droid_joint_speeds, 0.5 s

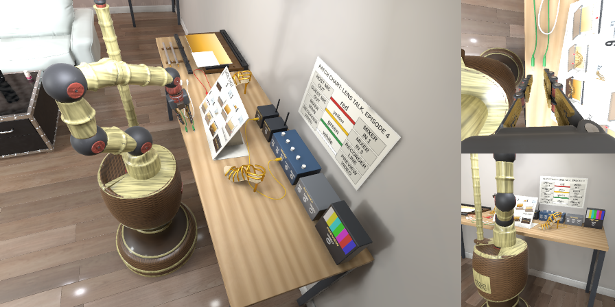R joints -47 -51 42 126 -2 48 120, 229 204 969, 18 16 -97, 93 29 22, 26. Torso joints 96. Base. Camera 300 -793 1854, 12 65 -75, 99 -8 8

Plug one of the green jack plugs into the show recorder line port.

[-0.13, 0.42, 0.11, -0.25, 0.03, 0.13, 0.31, 0.80, 0.000, 0.000, 0.000, 0.000]
